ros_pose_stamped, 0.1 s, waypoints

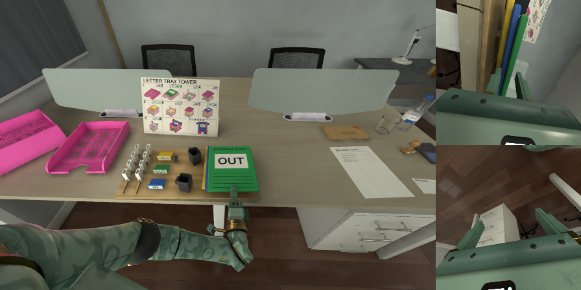R 169 -326 725, 41 0 -91, -2 100 -1, 110. L 496 96 805, 94 34 -1, 1 0 100, 30. Base. Head 20 44. Camera 134 28 1404, 68 25 -69, 34 -94 0
right_pose: {position: {x: 0.1693, y: -0.3264, z: 0.7248}, orientation: {x: -0.008, y: 0.977, z: -0.001, w: 0.211}}
right_gripper: {position: 0.1100}
left_pose: {position: {x: 0.4956, y: 0.0958, z: 0.8049}, orientation: {x: 0.407, y: 0.582, z: 0.577, w: 0.404}}
left_gripper: {position: 0.0300}
base: {forward: 0.0000, left: 0.0000, turn_left: 0.000}
head: {pan: 0.349, tilt: 0.767}

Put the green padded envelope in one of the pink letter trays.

left_pose: {position: {x: 0.4956, y: 0.0958, z: 0.8053}, orientation: {x: 0.405, y: 0.584, z: 0.577, w: 0.403}}
base: {forward: 0.0003, left: -0.0007, turn_left: -0.001}
head: {pan: 0.339, tilt: 0.781}
